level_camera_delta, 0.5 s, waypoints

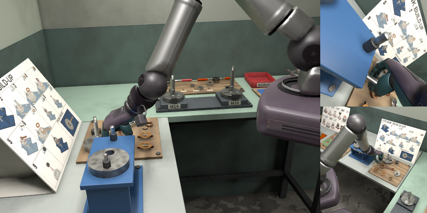R -142 458 783, 0 97 26, -100 0 2, 17, tips 15 31 124, 23 62 125, 7 63 125, -10 41 57, -21 41 52. Base. Camera 491, -1 40 92, 100 4 0

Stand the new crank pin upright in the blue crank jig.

R502424490527477501485t502516495i499491498m499491496r499500500l500500500 B500500500
